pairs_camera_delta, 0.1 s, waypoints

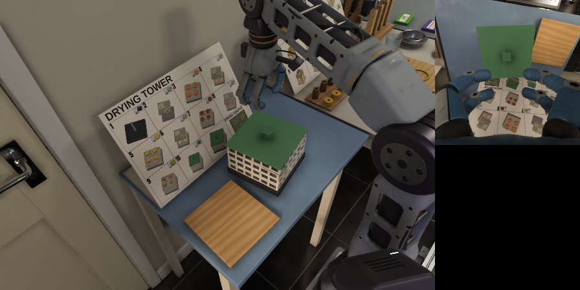R 108 -114 760, 9 67 73, -58 63 -51, 48, tips 18 -32 131, 18 32 130, -18 32 131, -18 -31 130. Camera 1538, -9 -68 -73

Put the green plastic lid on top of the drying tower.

done
